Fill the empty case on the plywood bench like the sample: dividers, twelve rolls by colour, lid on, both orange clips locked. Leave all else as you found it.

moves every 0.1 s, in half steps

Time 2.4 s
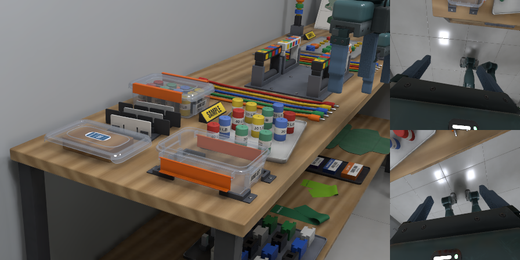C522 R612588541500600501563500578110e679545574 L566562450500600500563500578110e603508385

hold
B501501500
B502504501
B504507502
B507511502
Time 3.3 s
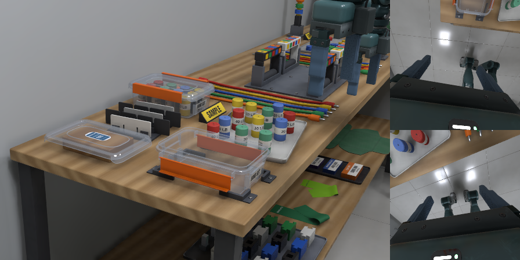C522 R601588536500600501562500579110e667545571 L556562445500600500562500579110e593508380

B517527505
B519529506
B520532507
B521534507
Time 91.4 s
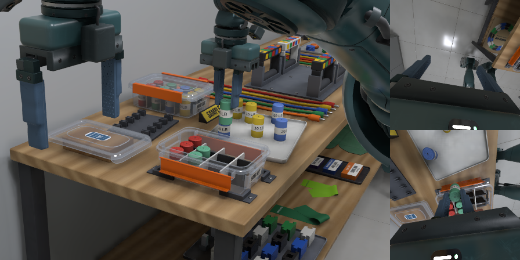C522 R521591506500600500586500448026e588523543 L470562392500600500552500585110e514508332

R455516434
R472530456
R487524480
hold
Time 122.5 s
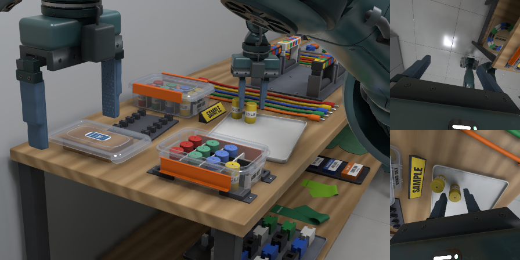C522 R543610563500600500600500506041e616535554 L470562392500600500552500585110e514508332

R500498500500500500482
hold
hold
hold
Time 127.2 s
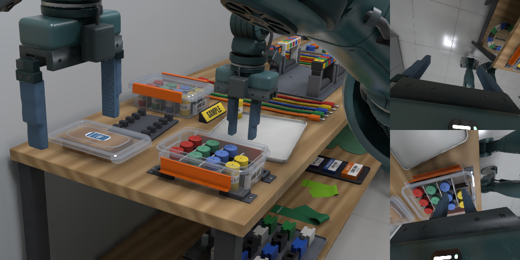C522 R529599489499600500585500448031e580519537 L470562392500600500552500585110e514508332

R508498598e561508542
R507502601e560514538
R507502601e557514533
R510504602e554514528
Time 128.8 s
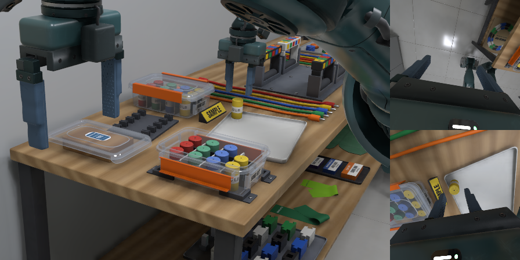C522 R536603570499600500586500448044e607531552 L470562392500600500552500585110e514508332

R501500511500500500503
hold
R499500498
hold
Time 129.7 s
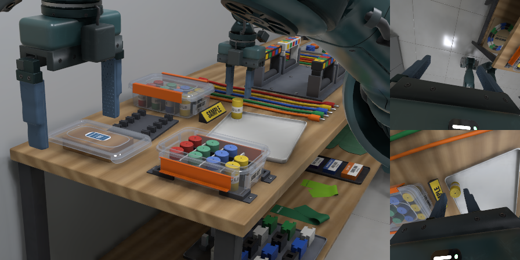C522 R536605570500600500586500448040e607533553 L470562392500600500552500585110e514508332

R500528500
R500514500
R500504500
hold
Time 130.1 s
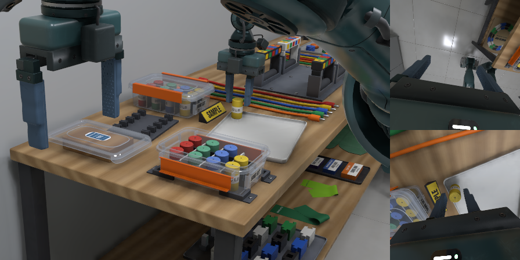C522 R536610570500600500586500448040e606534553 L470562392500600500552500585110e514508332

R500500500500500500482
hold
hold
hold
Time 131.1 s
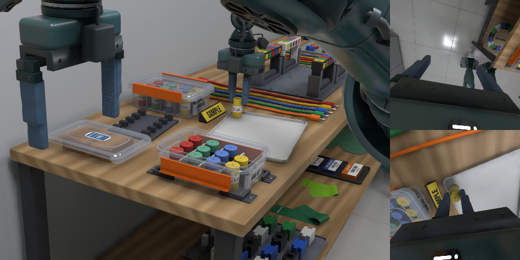C522 R535607570500600500586500448024e606533553 L470562392500600500552500585110e514508332

R499412489
R499414478
R498444446e513468495
R497478415e509474495
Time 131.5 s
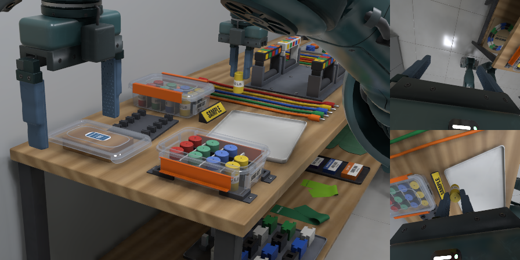C522 R535591564499600500586501448024e609526552 L470562392500600500552500585110e514508332

R496496402
R496500397
R496500397498500501500
R496500397
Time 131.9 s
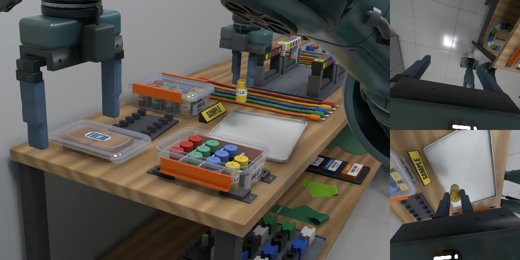C522 R535590543499600501586501448024e609523551 L470562392500600500552500585110e514508332

R497502399e476482490
R497502399
R496500402
R496500400
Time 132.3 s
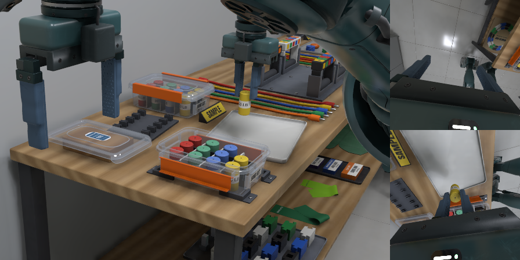C522 R534591521499600501586501448024e603520548 L470562392500600500552500585110e514508332

R497500399
R497500399e449482473
R496500400e446478468
R497502403e444482464
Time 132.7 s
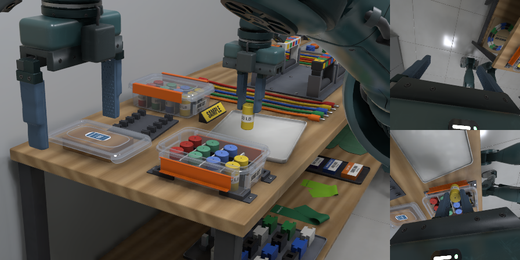C522 R534591499499600501586501448024e592516543 L470562392500600500552500585110e514508332

R498516426e453494473
R499530453497500499500e465504482
R500524479e482508492
hold
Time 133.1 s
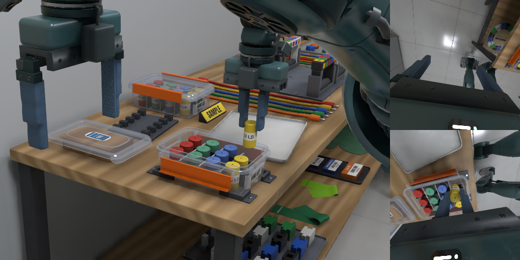C522 R533595487500600500586500448024e584516538 L470562392500600500552500585110e514508332

R500500500
R500500500
R500504500
R500520500
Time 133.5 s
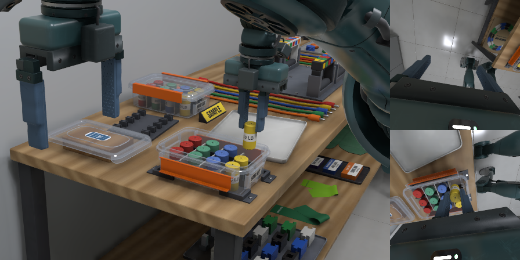C522 R533596487499600500586500448024e584516538 L470562392500600500552500585110e514508332

R501540502
R501550502
R500548500
R500544500
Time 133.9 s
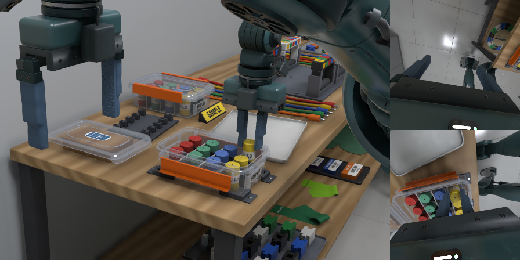C522 R534606487500600500586500448024e581521538 L470562392500600500552500585110e514508332

R500534500500500500507
R500520500
hold
hold
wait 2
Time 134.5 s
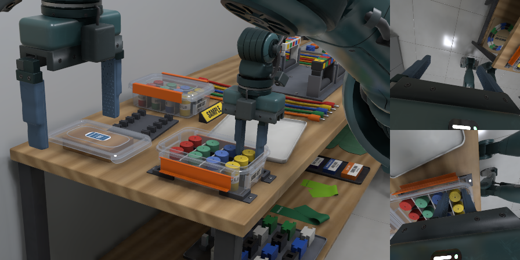C522 R533610487500600500586500448031e580523538 L470562392500600500552500585110e514508332

hold
L498500496500498500500
L495500491503496501500
L491502484504492503500
L488504477506490503500
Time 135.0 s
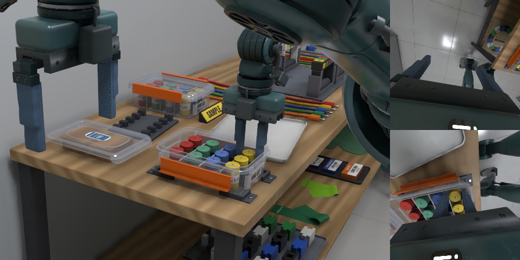C522 R533610487500600500586500448031e580523538 L469562391500600502550499587110e515510330

L486504474508488502500e513516477
L484506470508484502500e516516475
L482510467509482504500e516524471
L481516465511482503500e514538467
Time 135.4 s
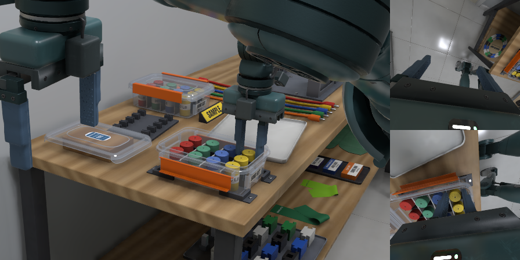C522 R533610487500600500586500448031e580523538 L465564384496600508539494592110e518514324

L481520465513480502500e516544466
L480526468515480503500e515548469
L479530475517480502500e512550473
L481538483518482499500e505558479
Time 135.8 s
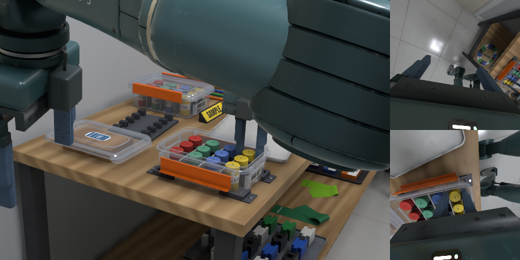C522 R533610487500600500586500448031e580523538 L462568378493598517528485595110e521525318

L480544493518484499500
L481546506518486499500
L480548522520488498500e487568498
L483548539519490497500e481576506
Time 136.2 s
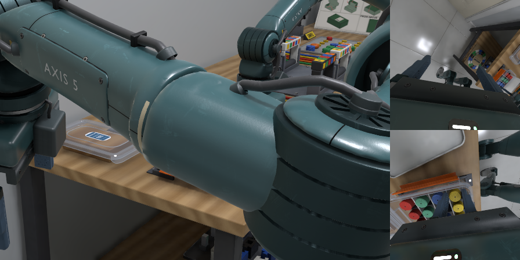C522 R533610487500600500586500448031e580523538 L457579379491594532515470594110e520540315

L483546557517494498500e475574516
L483544573518498499500e466566530
L483534589516504500500e460560540
L488526602513506502500e454552550
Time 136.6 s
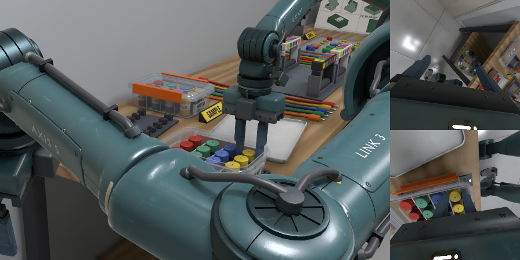C522 R533610487500600500586500448031e580523538 L453588394492590544514457589110e513555322

L492514614511508503500e452540558
L496506623510512506500e448528567
L503502622504514507500e449512569
L508502612497514506500e451502570
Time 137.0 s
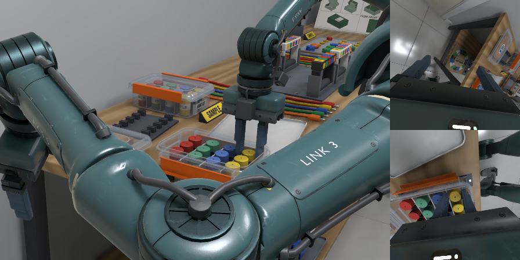C522 R533610487500600500586500448031e579523538 L452590420493587549523453585110e502562336

L513500602492514507500e456492570
L514500593489514508500e459480570
L514496584488514511500e464470568
L512490576485512515500e468466567
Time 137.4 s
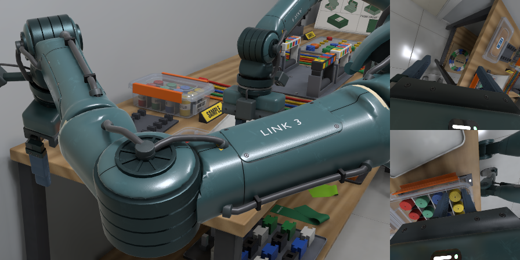C522 R533610487500600500586500448031e579523538 L455590441492590543535462586110e492558351

L507486567484510516500e474460564
L505484559483510519500e478450560
L502482549484508520500e483448557
L500478541485506519500e487452548
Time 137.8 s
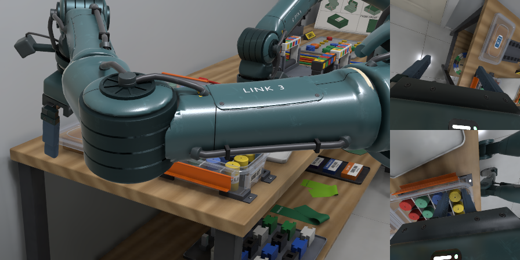C522 R534610487500600500586500448031e579523538 L456587454482593532545479587110e487548365

L496478534486504521500e494452540
L492480527486504521500e497458536
L491476521487502518500e499460532
L492478515491502516500e501464527
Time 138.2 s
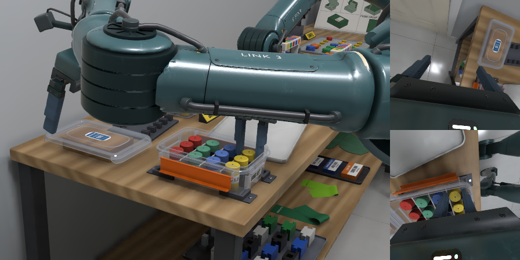C522 R533610487500600500586500448031e579523538 L455582460469592523549495587110e486538374

L493482513492502514500e503470521
L493486508492500511500e503472519
L494488506496500509500e503478510
L497492504498500505500
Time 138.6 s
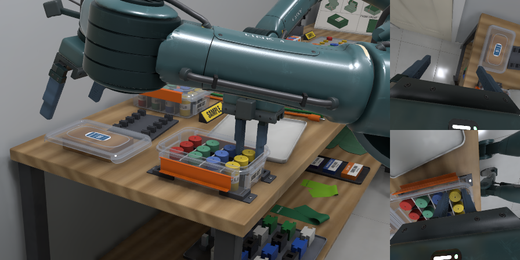C522 R533610487500600500586500448031e579523538 L453578462461590518550504587110e487532377

hold
hold
hold
R498470501 L499504503500500500490
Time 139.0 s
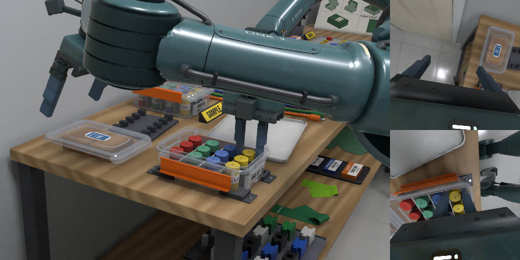C522 R533610487500600500586500448031e579523538 L453578462460590518550505587110e487532378

R496440502501498502500 L499508507500500500478
R491436509505488502500 L500512509
R483452519507476501500 L500514512500500500476
R476474522509468500500 L500514512
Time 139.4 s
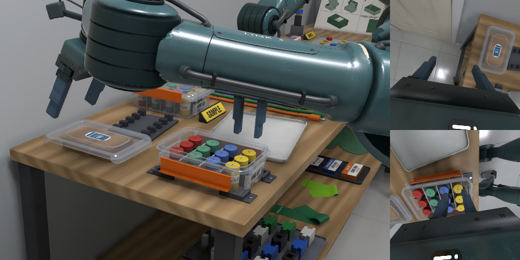C522 R531598489499600503590502456031e582518538 L453580464460590518550505587081e487533380

R472490524512466500503e490492490 L500514513500500500482
R472498524513466502500e490494490 L499516514
R473500526511466503500e492498493 L499516514500500500488
R473500526510466501500 L501518515
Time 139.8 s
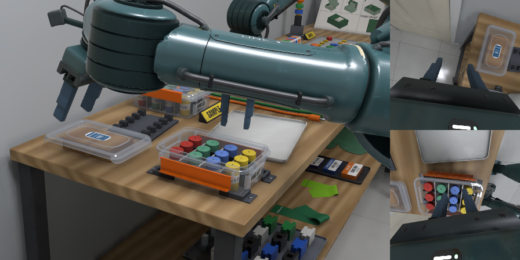C522 R525597495496599510598506481034e581517536 L453584467460590518550505587055e487534383

R472500524510466501500 L501516515500500500492
R472500524511466503500 L499516514
R472500524513466502500 L499516514500500500496
R472500524513468502500 L500518516
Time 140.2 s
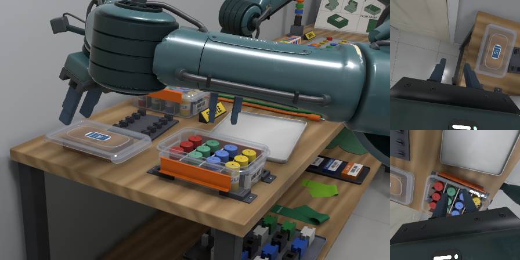C522 R520597499492598516600507504034e579517536 L453587470460590518550505587043e487536386

R472500524510466501503 L500518516
R472498524510466501500 L501516515
R472498524511466503500 L500516513
R471498523511466503500 L499516514
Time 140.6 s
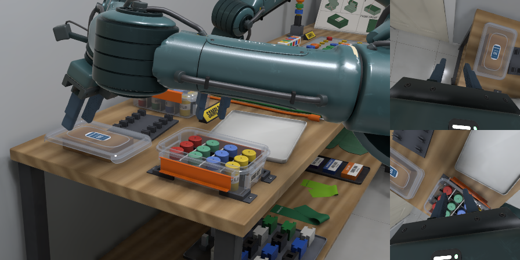C522 R513596505485596522594507533037e578518536 L453591474460590518550505587043e487538389

R472498524513466502500 L499518514500500500497
R471500523512466500500 L500516516
R471500523510466501500 L501516515
R471498523511466503500e502498499 L500516513
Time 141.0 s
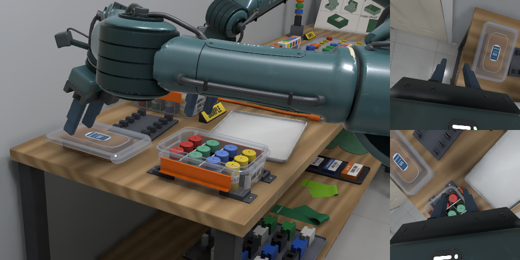C522 R507596510479594525583504556037e578519536 L453595477460590518550505587040e487540393

R472498524511466503503 L500516513
R470498523511466503500 L500514512
R465502528510466501500 L500512512
R459504534510468501500 L499512510e502500512
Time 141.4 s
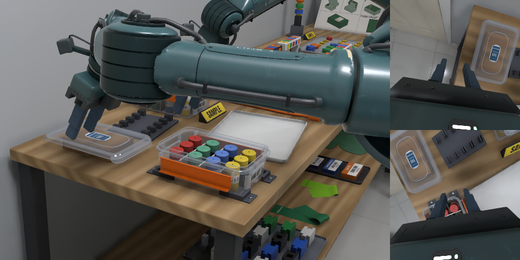C522 R500596516470592526565500576040e578520536 L453598480460590518550505587040e488542396

R451506540510468501500 L499510510
R438512550508476502500 L499508507
R431518558505486502500 L501508506
R437518552503492501500 L500506504
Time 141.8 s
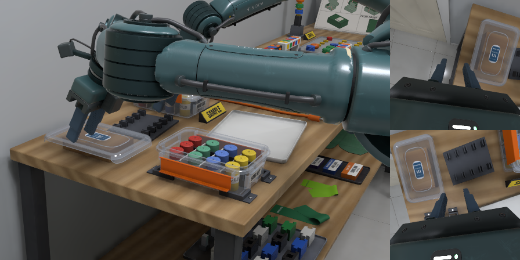C522 R487598526465590525551495586040e574526535 L453600482460590518550505587040e488542398

R453516539 L500504504
R475508521501500502500 L499502503
hold
hold
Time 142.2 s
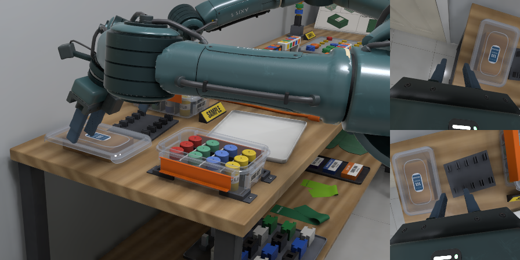C522 R481600531465590525549495587040e571530533 L453600482460590518550505587040e488542399

hold
R475514513500502500500 L481516519500502500500
R450530525 L458534539500504500500
R437544530499502498500 L448546551500504500500
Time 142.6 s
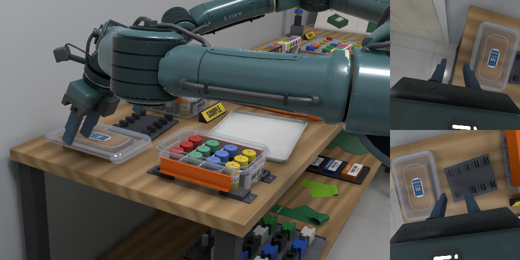C522 R476603534465590525550495586040e567534530 L449604486461590518551505586040e490545404

R440542528500502500500 L450546550500504500500
R461538512 L469542535
R482534501 L490536519
R491520491 L502520512
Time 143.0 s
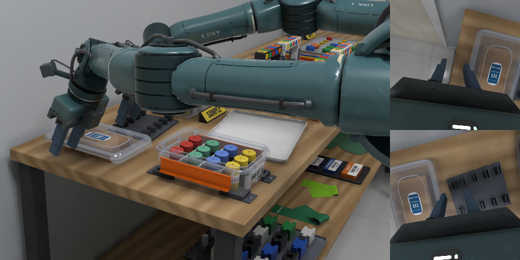C522 R467612537465590525551495586040e559544522 L442613494461590519553505585040e495552416

R492508489 L508508514
R495500491 L505502509
L505500504
L505500504
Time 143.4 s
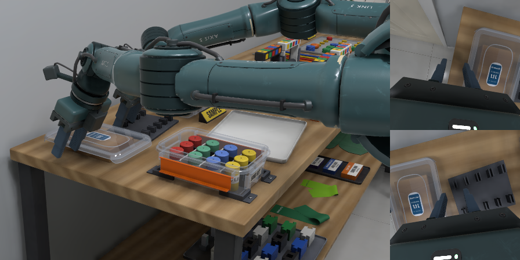C522 R466613536465590526551495586040e558545521 L442614495461590519552505585039e496553418

hold
R497496495498500501500 L505496504
R499478494 L506480503
R504456491 L510456501
R521434484 L528434496e482454471
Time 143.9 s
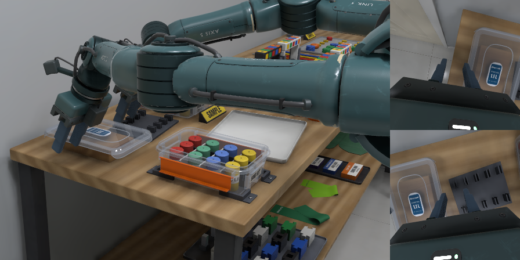C522 R467609536465590526552495585040e559542522 L443610495461590518552506585039e495551416

R539426476 L545426487
R561440466e550428546 L569440476
R579462457e559432545 L586462469
R588484452 L594484464
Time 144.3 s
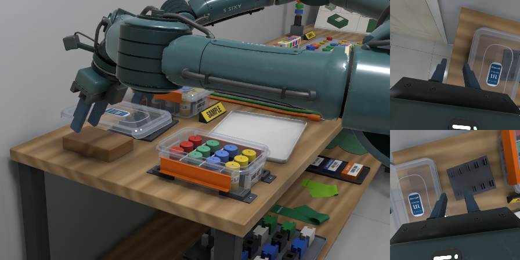C522 R477597531465590527552495585040e570528531 L453598490460590518552506585039e490541405

R591494450 L599494464
R594498451 L599498464
R596498450 L601498463e492488465
R593498449 L600498462e496486475
